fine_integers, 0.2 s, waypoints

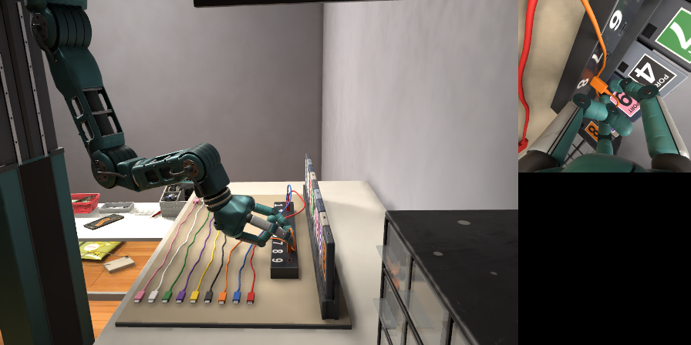R 618 -86 66, 87 16 -47, 46 9 88, 24, tips 0 25 99, 15 9 153, -15 9 153. Base. Camera 759 -858 436, -23 93 -27, 97 24 -3
61829,-8630,6559,14289,17270,10318,2377,0,2495,9944,1547,893,15271,-1536,887,15258,0,0,0

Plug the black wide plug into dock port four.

60239,-8928,7052,14276,17264,10332,2418,0,2532,9967,1601,953,15324,-1532,900,15245,-10,0,-1
